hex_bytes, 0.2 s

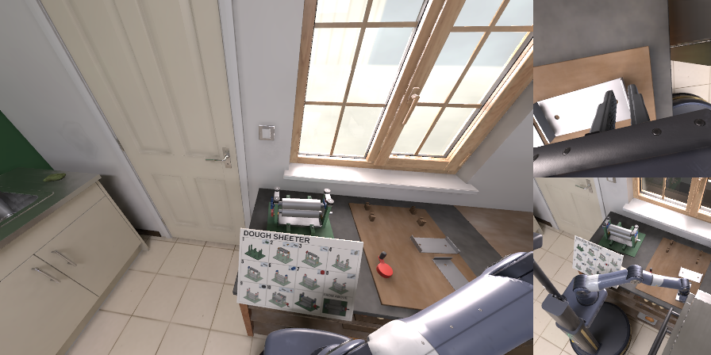R 809 727 238, 17 99 0, -1 0 -100, 19. Base. Camera 798, 0 61 79, 100 0 0

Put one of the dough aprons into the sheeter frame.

7F280C895800800800D33800800800
